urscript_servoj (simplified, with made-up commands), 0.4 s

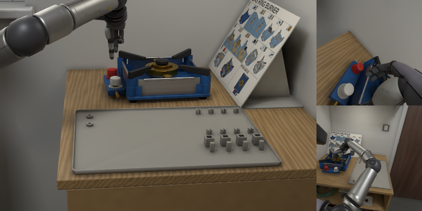R joints 125 31 74 80 -40 -68 -37, 504 8 144, 0 0 -100, 16 99 0, 60, tips 12 3 105, 20 76 106, 5 75 105, -9 34 55. Torso joints 613. Base. Camera 360 -1479 549, 17 92 -36, 98 -18 2
servoj([2.1821, 0.5435, 1.2889, 1.3925, -0.7008, -1.1784, -0.6454])
rq_move(66)
set_thumb([0.012, 0.003, 0.105])
set_index([0.020, 0.076, 0.106])
set_middle([0.005, 0.075, 0.105])
set_ring([-0.009, 0.034, 0.055])
set_torso([0.613])
set_base([0.000, 0.000, 0.0000])

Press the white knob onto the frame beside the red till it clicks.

servoj([2.2661, 0.6927, 1.3112, 1.4387, -0.6801, -1.3177, -0.6619])
rq_move(65)
set_base([0.000, 0.000, 0.0001])
